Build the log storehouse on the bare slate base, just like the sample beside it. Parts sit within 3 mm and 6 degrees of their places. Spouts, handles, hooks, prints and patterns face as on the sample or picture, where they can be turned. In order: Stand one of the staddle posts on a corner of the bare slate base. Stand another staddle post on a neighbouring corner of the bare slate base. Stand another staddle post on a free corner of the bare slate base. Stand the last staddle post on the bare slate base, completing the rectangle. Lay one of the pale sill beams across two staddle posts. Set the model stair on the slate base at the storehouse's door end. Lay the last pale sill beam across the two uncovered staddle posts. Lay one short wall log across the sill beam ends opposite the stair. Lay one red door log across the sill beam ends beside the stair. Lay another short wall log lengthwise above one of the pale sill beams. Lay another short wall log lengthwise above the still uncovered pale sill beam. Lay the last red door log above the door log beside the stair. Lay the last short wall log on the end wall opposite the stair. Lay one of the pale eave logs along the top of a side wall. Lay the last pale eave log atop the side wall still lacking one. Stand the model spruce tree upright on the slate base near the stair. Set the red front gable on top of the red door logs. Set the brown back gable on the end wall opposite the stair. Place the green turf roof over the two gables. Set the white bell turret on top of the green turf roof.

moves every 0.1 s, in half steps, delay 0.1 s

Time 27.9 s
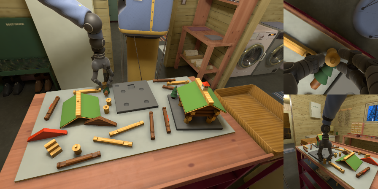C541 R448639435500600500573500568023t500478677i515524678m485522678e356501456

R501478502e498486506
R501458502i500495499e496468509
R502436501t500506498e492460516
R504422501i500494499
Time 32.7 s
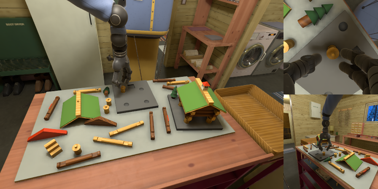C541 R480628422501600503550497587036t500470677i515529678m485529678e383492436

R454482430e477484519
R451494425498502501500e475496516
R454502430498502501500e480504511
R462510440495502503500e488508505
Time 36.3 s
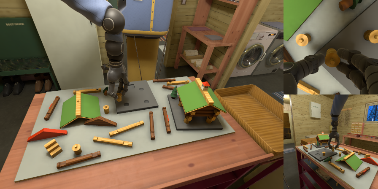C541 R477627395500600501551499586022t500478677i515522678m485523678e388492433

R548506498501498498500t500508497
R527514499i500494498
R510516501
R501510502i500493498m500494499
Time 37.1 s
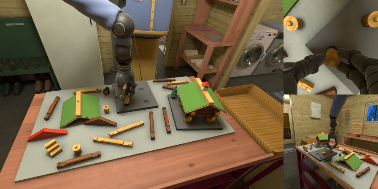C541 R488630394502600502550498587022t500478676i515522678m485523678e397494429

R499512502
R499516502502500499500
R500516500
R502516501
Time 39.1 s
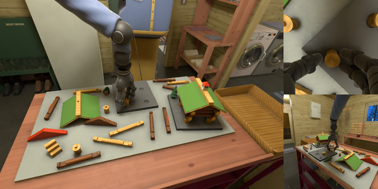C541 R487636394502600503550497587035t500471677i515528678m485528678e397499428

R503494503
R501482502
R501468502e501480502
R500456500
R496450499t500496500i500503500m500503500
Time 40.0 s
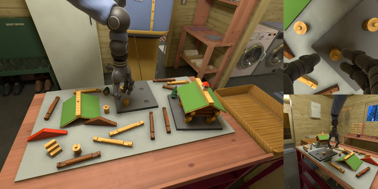C541 R483624392502600502550497587042t500467677i515531679m485531678e392491432

R428498467497502503500e466494520
R433504470497502503500e466504518
R450512479498502501500e476508512
R463518484498502501500e481516508
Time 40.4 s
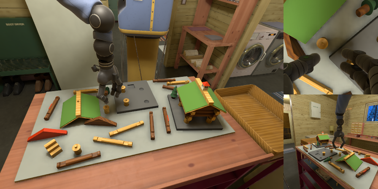C541 R467623385501600501551499586042t500467677i515531679m485531678e384489436

R481520493e494518500
R496518499
R503512503
hold
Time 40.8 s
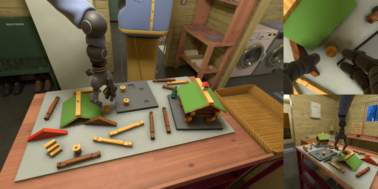C541 R462628382500600500552500586042t500467677i515531679m485531678e382491437

hold
hold
R499508502
R499520502
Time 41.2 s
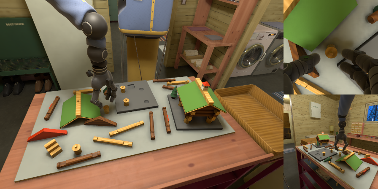C541 R462629382500600500552500586042t500467677i515531679m485531678e382492437

R499530502
R502530501t500505500i500495500m500495500
R503526503i500494500m500494500
R503520503500502500500t500505500i500494500m500494500
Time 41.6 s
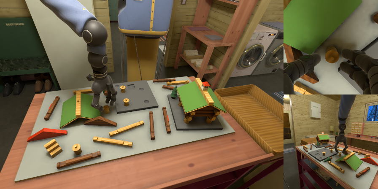C541 R461635382500600500552500586040t500468677i515530679m485530678e383496436

R501512502t500505500i500494500m500494500
R501506502t500505500i500494500m500494500
Rt500505500i500494500m500494500
R501498502t500501500i500499500m500494500
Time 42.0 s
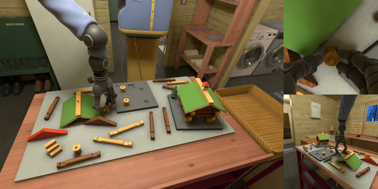C541 R462638382500600500552500585025t500475677i515522679m485522679e383498435

Rt500502499i500497499m500498499
Rt500505498i500495498m500497498
Rt500507498m500497498
Ri500495498
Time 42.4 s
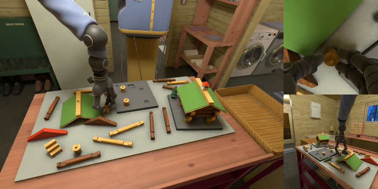C541 R462638382500600500552500585023t500475677i515521678m485520678e383498435

R501494502m500496499
R501478502t500506498
R501458502e497476505
R502438501e498460508
R504426501t500507498
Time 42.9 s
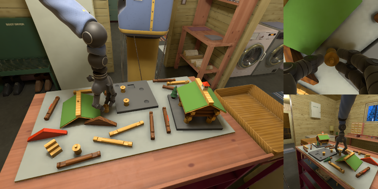C541 R461636382500600500552500585023t500476677i515521678m485520678e382496436

R511430505i500494498
R523438508m500495498
R545452516t500508497i500493498m500494498
R570466525
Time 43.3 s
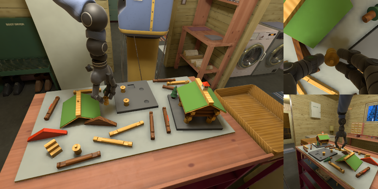C541 R463620383500600499552500585022t500476677i515521678m485521678e382487438

R591480532501498502500e553492471
R600490537e562494467
R604500538500498500500e567504466
R603508539500498500500e567514466
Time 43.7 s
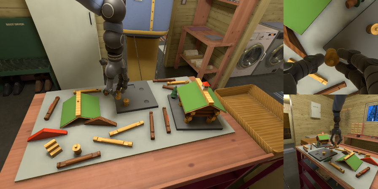C541 R478616388500600500552500586022t500476676i515521678m485520678e393484433

R603512539e571522465
R600518537500498500500e573522467
R593522533e570524471
R581526530e567528474
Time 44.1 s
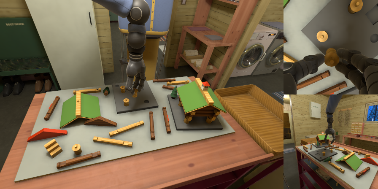C541 R499618396499600500551501586022t500476676i515521678m485520678e409487426

R564530525501498498500e551530480
R547534518
R524530512
R509524506500500500500
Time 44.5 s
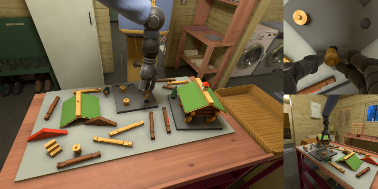C541 R516626402500600500550500587022t500476676i515521678m485520678e421492421

R501512502
hold
hold
hold
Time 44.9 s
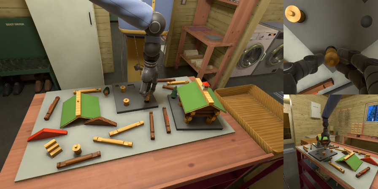C541 R517629402500600500550500587022t500476676i515521678m485520678e422495420

R502504501
R502512499502500501500
R502518501
R504518501
R504516501
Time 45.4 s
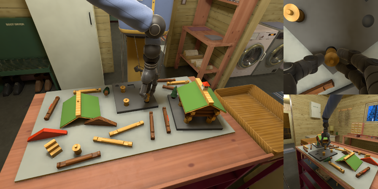C541 R517631402499600501550499587022t500476676i515521678m485520678e423497420

R501514502
R501510502
R503506503
R503502503
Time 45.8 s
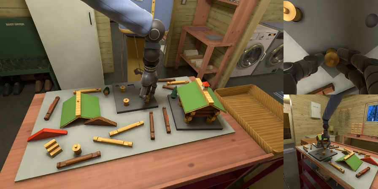C541 R517635402499600501550499587022t500476676i515521678m485520678e423500420

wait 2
Rt500504499i500496499m500497499
Rt500500499i500499500m500499500
Rt500499500i500502500m500502500
Rt500498500i500503500m500503500
Rt500497500i500504500m500504500
Rt500494500i500506500m500506500
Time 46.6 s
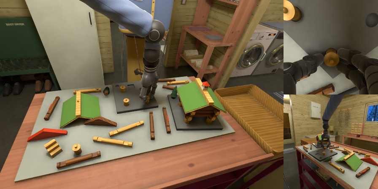C541 R517636402499600501550499587026t500475676i515523678m485522678e423500420

Rt500497500
hold
hold
Rm500501500
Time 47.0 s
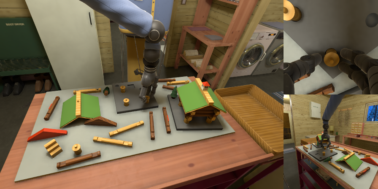C541 R517636402499600501550499587036t500470676i515529679m485528678e423500420

R502488501
R502474501
R499458498e495472505
R491450494
R477454477t500497500i500503500m500503500
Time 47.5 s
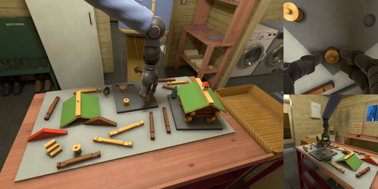C541 R517631402500600501550499587036t500470676i515529679m485528678e422497420

R459466458
R443476440t500497500
R431482430e459488514
R428488427500502500500e459490514
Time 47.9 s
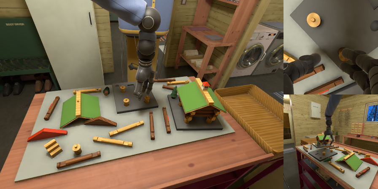C541 R510624395500600501550499587041t500468676i515531679m485531678e416491423

R429490425e466494512
R427490425
R427492425
R427494425498502501500
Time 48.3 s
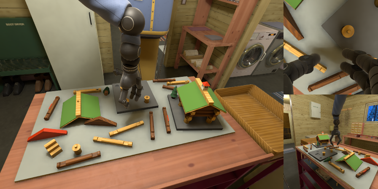C541 R495622379500600502550498586042t500467676i515532679m485531678e408489425

R429496425
R427496423e491502504
R427498425e496506501
R425498424498502501500e501510498
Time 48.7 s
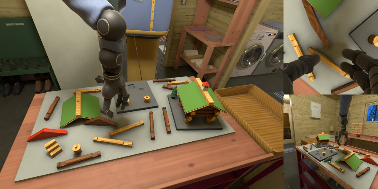C541 R477622360500600502551499586042t500467676i515532679m485531678e404490427

R429500425e505516495
R427500423e510516494
R427504425498502501500e519518491
R430504428e521524489
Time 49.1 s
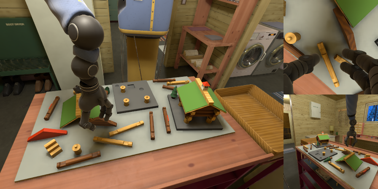C541 R463622345500600501552499586042t500467676i515532679m485531678e404491426

R435506433e526532486
R445508442498500501500e520550487
R454512453e520556487
R468516471e520546489
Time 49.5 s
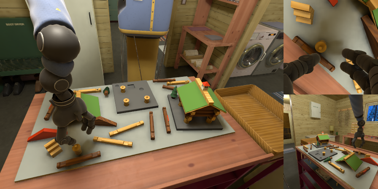C541 R446624328500600501552499585042t500467676i515532679m485531678e408497424

R488520489e519532491
R500518500e514522493
hold
hold
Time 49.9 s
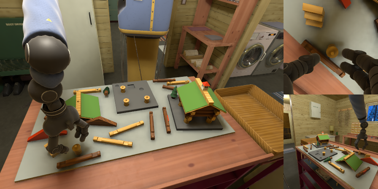C541 R442628323500600500552500585042t500467676i515532679m485531678e410502423

hold
hold
R503510505
R503522505
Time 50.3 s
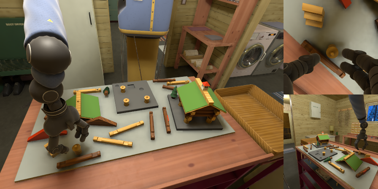C541 R442628324500600500552500585042t500467676i515532679m485531678e410502423

R503530505
R501530504t500504500i500495499m500495500
R503526505i500494499
R503520505t500504500i500494500m500495500
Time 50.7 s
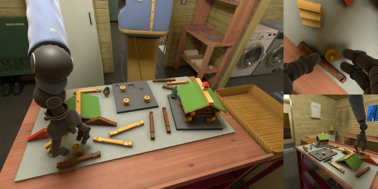C541 R442633324500600500552500585042t500467676i515532679m485531678e411506423

R501510502t500504500i500495500m500495500
R501504502t500504500i500495500m500495500
R501500502t500504500i500495500m500495500
Rt500504500i500495500m500495500
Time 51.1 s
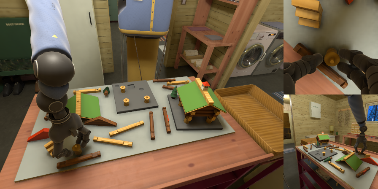C541 R442638324500600500552500585028t500473676i515524678m485524678e411509422

Rt500499500i500499500m500495500
Rt500501499i500499499m500499499
Rt500505499i500497499m500498499
Rt500507499i500496499m500497499
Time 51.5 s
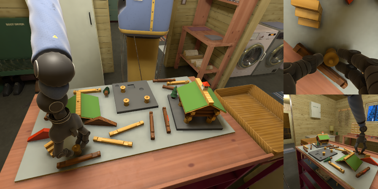C541 R442638324500600500552500585025t500474677i515522678m485520679e411509422

R503494505t500506499
R503480505i500495499m500495499
R501462502
R503444505
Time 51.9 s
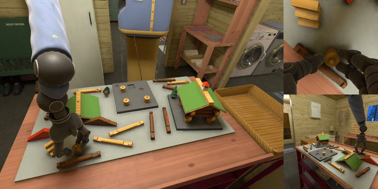C541 R442637324500600500552500585023t500476677i515522678m485521678e410508423

R508438510
R520442528
R532450550
R545460572501500498500e462464519
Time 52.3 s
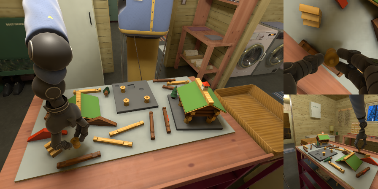C541 R443627325500600499552501585023t500476677i515521678m485520678e407500424

R554468585t500506498m500495498
R561476592t500507498i500494498
R563480593t500508497m500494498
R563486593
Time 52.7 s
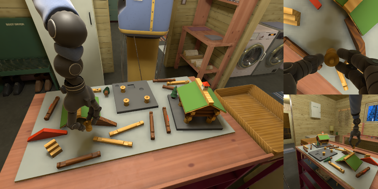C541 R454619343500600499552501585023t500476677i515521678m485520678e397492429

R561488592502498501500
R562492595e488494507
R561494592e493496504
R562496595e495498503
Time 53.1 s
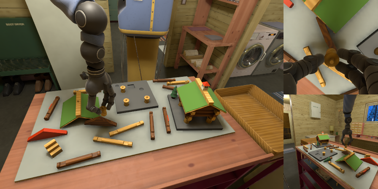C541 R466617362500600499552501586022t500476676i515521678m485520678e392490432

R560498594
R562500595502498499500
R562502595
R562504595e515504491
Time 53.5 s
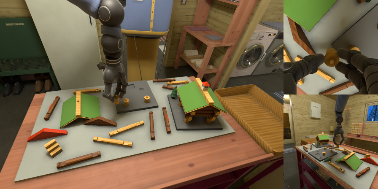C541 R479617382500600499551501586022t500476676i515521678m485520678e391489432

R563504593e520504489
R561504590500498500500e522510487
R561508592e527518484
R559510592e531516483
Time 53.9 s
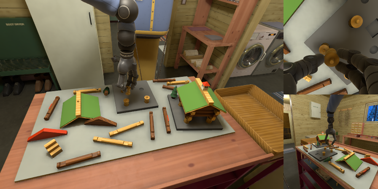C541 R490618400500600499551501586022t500476676i515521678m485520678e396490430

R559514592e538518481
R556520587e540522480
R552522578e540524480
R542524563
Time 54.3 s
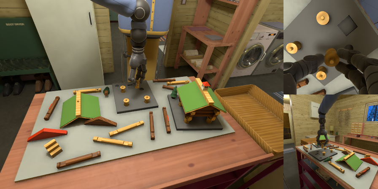C541 R503622421500600499550501587022t500476676i515521678m485520678e405493426

R531528547
R516528527
R506524510
R501514502
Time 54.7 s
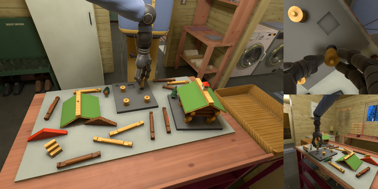C541 R509628431500600499550501587022t500476676i515521678m485520678e412499423

hold
hold
hold
R504504501502498501500
R502512501504498501500
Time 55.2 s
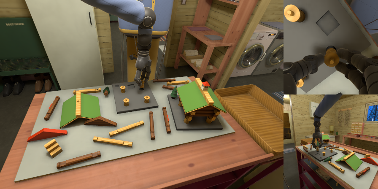C541 R509630431500600499550500587022t500476676i515521678m485520678e412500423

R502516501
R502516501502500501500
R504516501
R503514503
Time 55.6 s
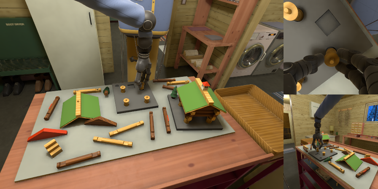C541 R510634431500600502549499587022t500476676i515521678m485520678e412503422

R501510502
R501506502
hold
hold
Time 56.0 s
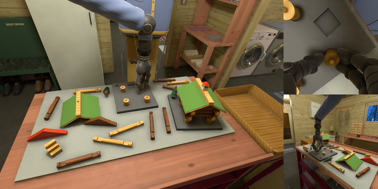C541 R510636431500600502549498587022t500476676i515521678m485520678e413505422

hold
Rt500505498i500495498m500496498
Rt500502500i500498500m500499500
Rt500499500i500501500m500501500
Rt500498500i500502500m500502500
Rt500497500i500503500m500503500
Rt500496500i500504500m500504500
Rt500496500i500505500m500506500
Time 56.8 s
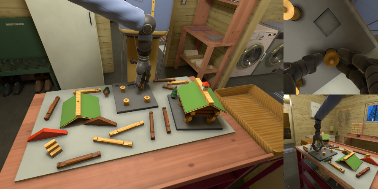C541 R510636431500600502549499587028t500473677i515524678m485523678e413505422

Rt500498500
hold
hold
R502496501
R502482501
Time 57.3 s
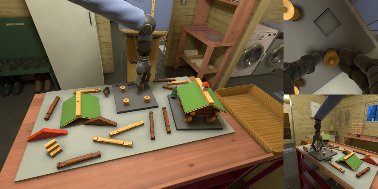C541 R510636431500600502549499587036t500470677i515528678m485528678e413505422

R503464503e497470503
R511454507
R524454510t500503500i500497500m500497500
R551464519500494500500t500503499i500497499m500497499
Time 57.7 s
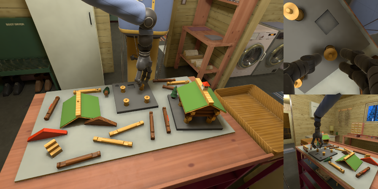C541 R510631431500600502549499587036t500470677i515528678m485528678e413500422

R577478529500486500500t500502500i500498500m500498500
R597488534500476500500t500502499i500498499m500498499
R604494538499468502500t500499500i500501500m500501500e609498479
R605498540500464500500t500500501i500500501m500500501e614496484
